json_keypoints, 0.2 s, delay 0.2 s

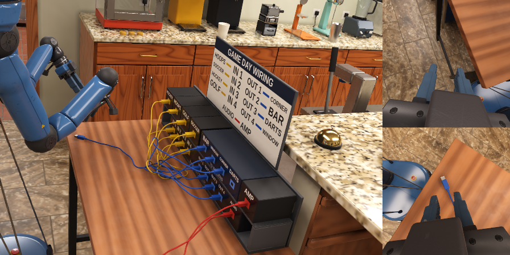R 376 135 928, -21 45 -87, 74 65 16, 28. L 381 443 913, 54 -29 -79, -47 -88 0, 34. Base. Camera 124 -1350 1662, 38 81 -44, 92 -36 14
{"right": {"points": [400.6, 81.1, 1032.0, 357.8, 119.2, 923.9, 393.3, 150.4, 931.4]}, "left": {"points": [316.9, 477.2, 1008.4, 368.5, 419.0, 913.2, 393.9, 466.4, 913.1]}, "base": [0.0, 0.0, 0.000]}

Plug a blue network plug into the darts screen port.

{"right": {"points": [403.9, 128.3, 995.1, 355.9, 145.3, 883.9, 385.6, 182.6, 887.1]}, "left": {"points": [316.9, 477.3, 1008.3, 368.6, 419.0, 913.1, 394.0, 466.5, 913.0]}, "base": [0.0, -0.1, 0.000]}
